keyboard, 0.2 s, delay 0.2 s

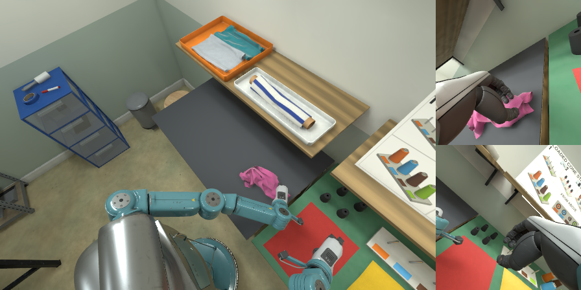R 248 790 45, 21 97 16, 77 -26 58, 30, tips 15 25 124, 21 69 126, 4 69 125. L 175 1028 288, 4 98 21, -19 21 -96, 22, tips 16 -29 124, 21 -66 125, 4 -66 125. Base. Camera 1073, -11 86 50, 99 13 0

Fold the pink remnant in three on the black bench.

L> x22 thumb 2 -21 -8 index -1 14 -5 middle 1 7 -3
